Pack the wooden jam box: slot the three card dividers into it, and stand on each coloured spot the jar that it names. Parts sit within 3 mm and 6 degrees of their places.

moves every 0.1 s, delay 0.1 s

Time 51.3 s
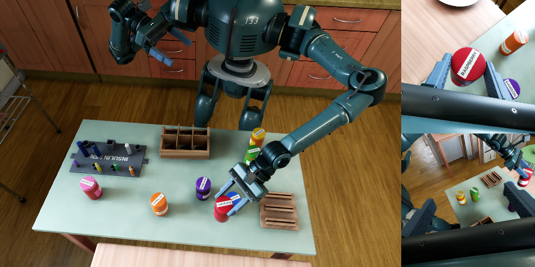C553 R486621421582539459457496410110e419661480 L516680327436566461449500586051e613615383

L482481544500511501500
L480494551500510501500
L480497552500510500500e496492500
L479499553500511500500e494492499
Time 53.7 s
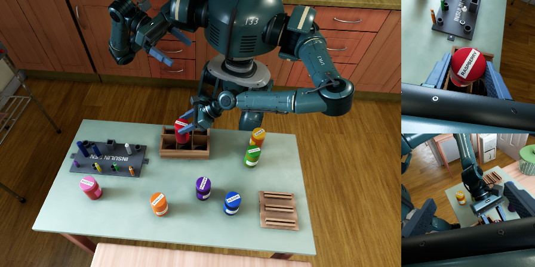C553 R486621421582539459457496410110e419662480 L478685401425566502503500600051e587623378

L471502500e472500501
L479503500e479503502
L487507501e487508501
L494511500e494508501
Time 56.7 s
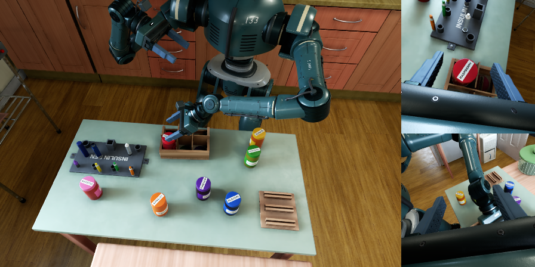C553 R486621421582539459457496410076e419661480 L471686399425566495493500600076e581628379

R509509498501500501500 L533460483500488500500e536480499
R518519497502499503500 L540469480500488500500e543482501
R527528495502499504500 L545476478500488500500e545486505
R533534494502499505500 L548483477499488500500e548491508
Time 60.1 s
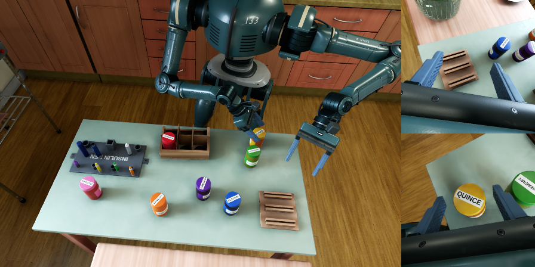C553 R561706409567571476467500406076e464688463 L576673350456565438418500557076e660627429

R500505500501500500460
R500503500501500500460
R500501500500500500460
R500500500500500500460
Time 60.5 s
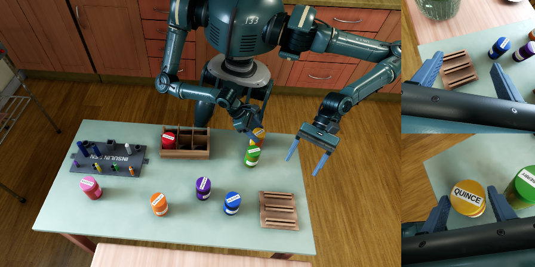C553 R561707409567571477467501406052e464688463 L576673350456565438418500557076e660627429

R500500500500500500490
R500500500500500500490
R500500500500500500490
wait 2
R500494500
R500486500
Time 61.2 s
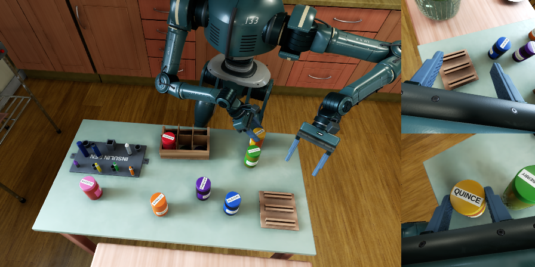C553 R561707410566571477467501406051e464688463 L576673350456565438418500557076e660627429

R499471500499501500500
R495460501499502500500
R487452502500503499500
R479451504500504499500
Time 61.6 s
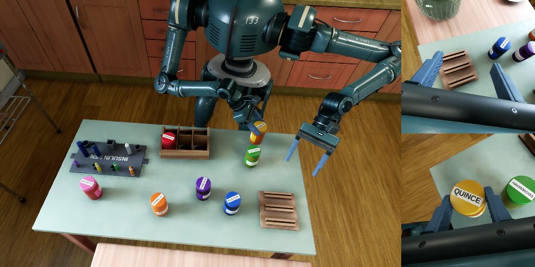C553 R559692410566571475464500407051e463685458 L576673350456565438418500557076e660627429

R468457506500504500500e482490497
R459465508500504500500
R452476509500504500500
R448484510500504500500
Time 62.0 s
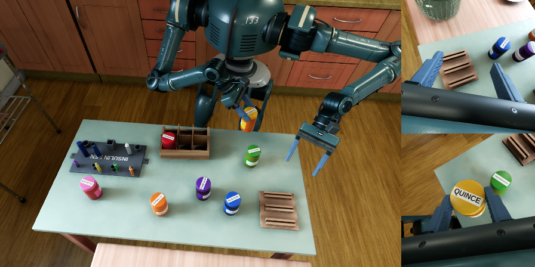C553 R543677413564571471459500409051e453681459 L576673350456565438418500557076e660627429

R446492510500504500500
R445497510500503500500
R444500510500503500500
R444502510500504500500e465494545
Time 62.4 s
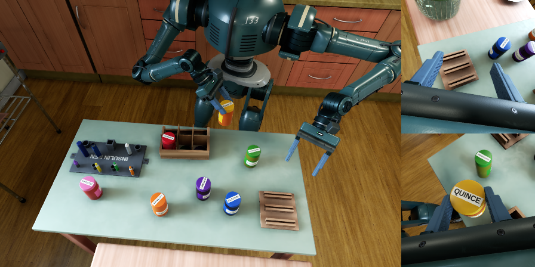C553 R520675417563571468454501411051e436678473 L576673350456565438418500557076e660627429

R445504511500504500500e469493549
R446505511500503500500
R449507509500503500500
R456509508500503500500
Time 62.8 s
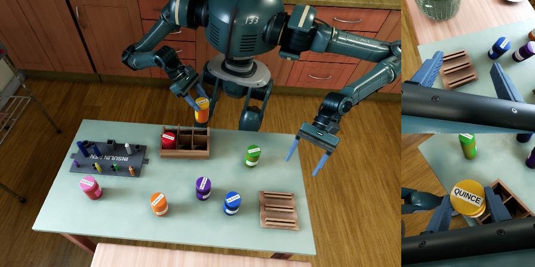C553 R498677421561571465450501414051e424674493 L576672350456565438418500557076e660627429

R469508506500503500500
R481507503
R491504501
hold
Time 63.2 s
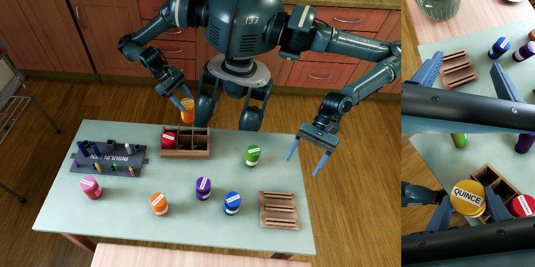C553 R489680423560571463447501415051e421671503 L576673350456565438418500557076e660627429

hold
hold
R506499497
R513500494
R522501489
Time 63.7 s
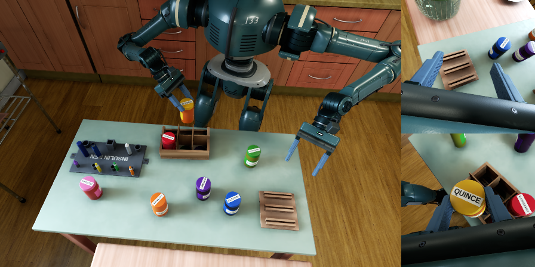C553 R490680422560571463447501415051e422672500 L576672350456565438418500557076e660627429

R527502486
R524506488
R517509491
R510512495
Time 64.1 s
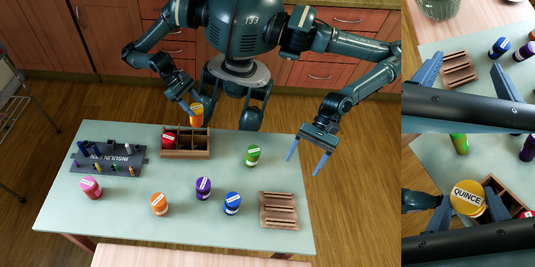C553 R500682417560571463447501415051e427677491 L576673350456565438418500557076e660627429

R506513497
R503515499
R501516500
R499520501
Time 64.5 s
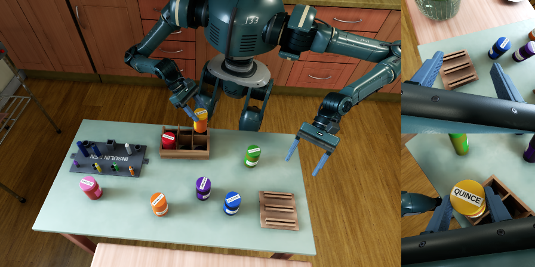C553 R502688416560571463447501415051e429679493 L576673350456565438418500557076e660627429

R499525500
R500528500
R500527500
R499522501
